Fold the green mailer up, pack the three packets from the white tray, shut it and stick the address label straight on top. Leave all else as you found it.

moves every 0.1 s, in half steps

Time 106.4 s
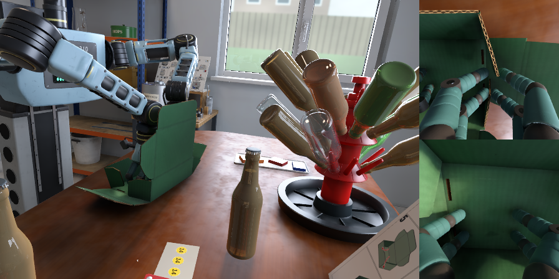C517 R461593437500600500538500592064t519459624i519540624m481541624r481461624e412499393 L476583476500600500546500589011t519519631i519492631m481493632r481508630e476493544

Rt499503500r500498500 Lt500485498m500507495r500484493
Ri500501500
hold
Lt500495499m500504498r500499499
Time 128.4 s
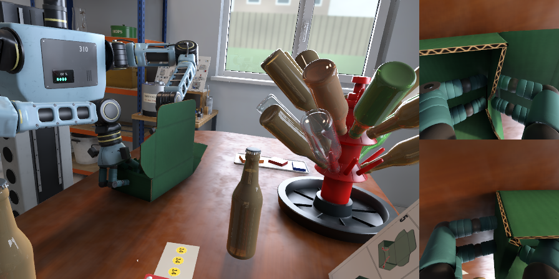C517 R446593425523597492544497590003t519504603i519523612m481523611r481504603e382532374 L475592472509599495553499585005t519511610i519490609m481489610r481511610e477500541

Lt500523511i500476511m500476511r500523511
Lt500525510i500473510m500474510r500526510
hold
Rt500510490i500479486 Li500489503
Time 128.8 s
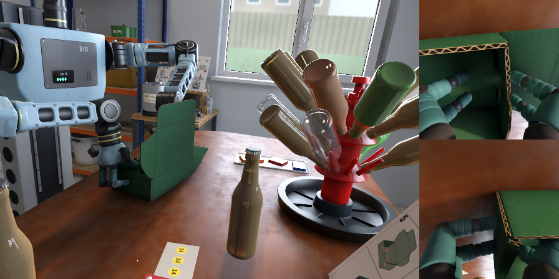C517 R446593425523597492544497590003t519504603i519523612m481523611r481504603e382532374 L475592471509599495553499585055t519535621i519464620m481465620r481536621e477500541

Lt500506501
hold
Lt500504500
Lt500503500
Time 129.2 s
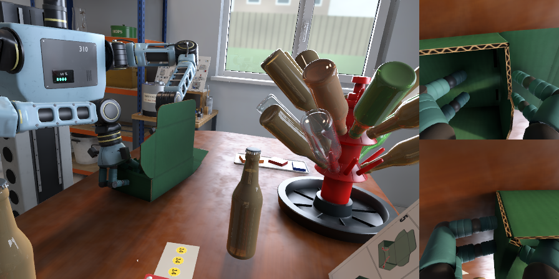C517 R446593425523597492544497590003t519504603i519523612m481523611r481504603e382532374 L475592471509599495553499585061t519539621i519462621m481462621r481538621e477500541

hold
hold
hold
hold
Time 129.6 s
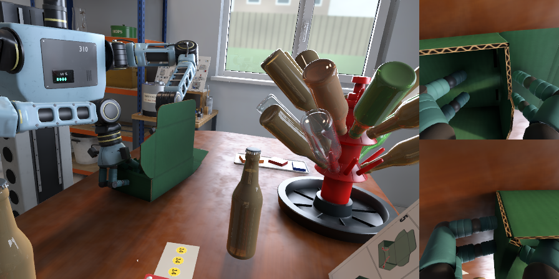C517 R446593425523597492544497590003t519504603i519523612m481523611r481504603e382532374 L475592471509599496553499585062t519539621i519462621m481462621r481538621e477500541

Ri500479487r500515484
hold
L499500503t500501500
hold
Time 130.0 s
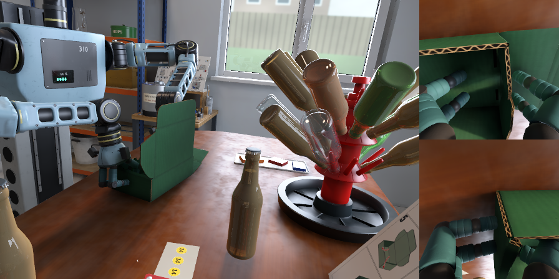C517 R446593425523597492544497590003t519504603i519523612m481523611r481504603e382532374 L475592472509599495553499585062t519539621i519462621m481462621r481538621e477500541

hold
Lt499500500
L501502502
hold
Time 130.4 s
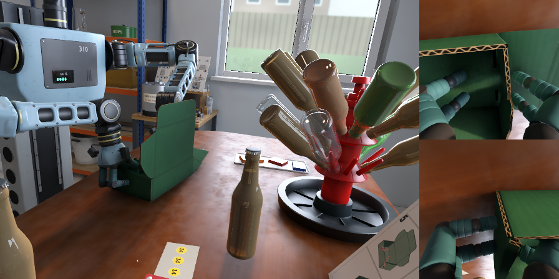C517 R446593425523597492544497590003t519504603i519523612m481523611r481504603e382532374 L475592472509599496553499585061t518539621i519462621m481462621r481538621e477500541

hold
hold
hold
L497466508505488509500t501500500
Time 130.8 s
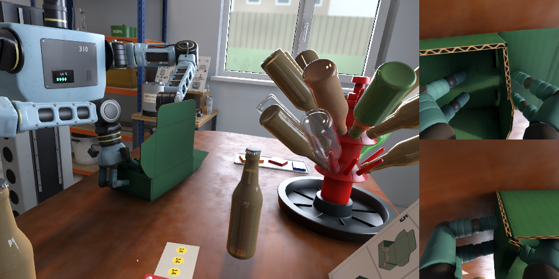C517 R446593425523597492544497590003t519504603i519523612m481523611r481504603e382532374 L475592472509599496553499585061t518539621i519462621m481462621r481538621e477500541

L493430513507480519500
L493398513507480519500t501499500e491454522
L491394509505488513500
L494420505
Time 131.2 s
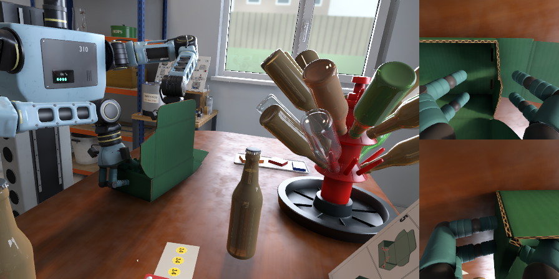C517 R446593425523597492544497590003t519504603i519523612m481523611r481504603e382532374 L474577474501600499545500589061t519539621i519462621m481462621r481538621e476494544

Rt500510489i500479488r500515483
hold
hold
hold
